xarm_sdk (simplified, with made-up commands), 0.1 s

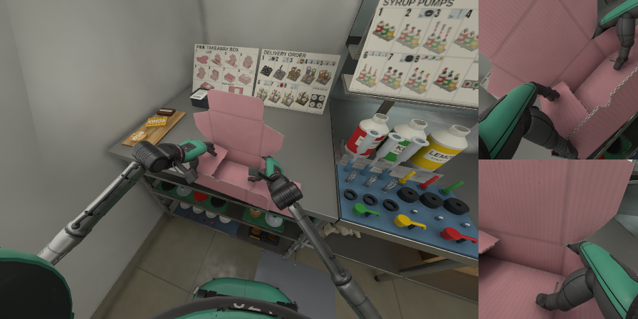R 512 -2 21, 37 49 -79, 92 -31 24, 75, tips 27 6 125, 21 98 125, 4 94 125, -12 91 122, -28 92 108. L 480 192 76, 26 0 -97, -86 46 -23, 95, tips 15 9 124, 24 -101 126, 7 -102 125, -10 -40 63, -21 -39 57. Base. Head 7 42. Camera 116 17 508, 68 9 -73, 12 -99 -1
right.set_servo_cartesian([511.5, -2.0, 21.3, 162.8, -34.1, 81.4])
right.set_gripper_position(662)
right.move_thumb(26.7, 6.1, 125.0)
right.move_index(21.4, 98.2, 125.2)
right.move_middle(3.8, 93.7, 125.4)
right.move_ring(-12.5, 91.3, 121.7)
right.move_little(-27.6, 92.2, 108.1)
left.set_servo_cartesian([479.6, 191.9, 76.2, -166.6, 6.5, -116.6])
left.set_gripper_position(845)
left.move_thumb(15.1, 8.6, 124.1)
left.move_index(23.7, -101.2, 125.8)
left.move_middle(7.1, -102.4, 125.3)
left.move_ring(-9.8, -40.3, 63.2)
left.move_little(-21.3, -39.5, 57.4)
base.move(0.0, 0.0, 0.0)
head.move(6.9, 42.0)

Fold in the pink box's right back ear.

right.set_servo_cartesian([511.1, -1.2, 9.1, 162.6, -32.9, 81.6])
right.set_gripper_position(717)
right.move_thumb(14.7, -0.4, 125.0)
right.move_index(21.4, 96.9, 125.6)
right.move_middle(3.8, 93.9, 125.4)
right.move_ring(-12.5, 91.8, 121.7)
right.move_little(-27.6, 92.4, 108.4)
left.set_servo_cartesian([484.8, 202.8, 75.0, -164.2, 4.3, -106.3])
left.set_gripper_position(683)
left.move_thumb(15.1, -1.4, 126.1)
left.move_index(23.7, -99.2, 125.8)
left.move_middle(6.1, -97.4, 125.3)
left.move_ring(-9.8, -40.3, 60.8)
left.move_little(-20.3, -40.5, 55.4)
